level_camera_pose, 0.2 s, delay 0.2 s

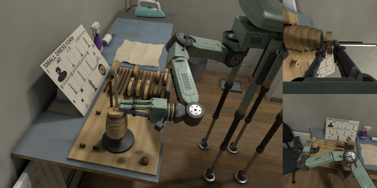R -35 552 558, -99 1 10, -1 -100 0, 19. Base. Camera 756, 3 65 76, 100 -4 0
R491638390401501510499400500019 B500500500

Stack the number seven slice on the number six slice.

R495638389401501510499400500030
